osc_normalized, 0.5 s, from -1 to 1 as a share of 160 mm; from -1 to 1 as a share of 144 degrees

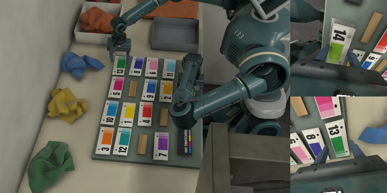R 597 -211 66, 0 0 -100, 100 -3 0, 66. L 274 41 88, 1 1 -100, 100 -5 1, 57. Base. Camera 439 1241 1334, 1 -69 -72, -100 -4 2

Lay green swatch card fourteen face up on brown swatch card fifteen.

[0.000, 0.000, 0.000, 0.000, 0.000, 0.000, -0.20, -0.004, -0.002, -0.013, 0.000, 0.000, 0.000, 0.05, 0.000, 0.000, 0.000]
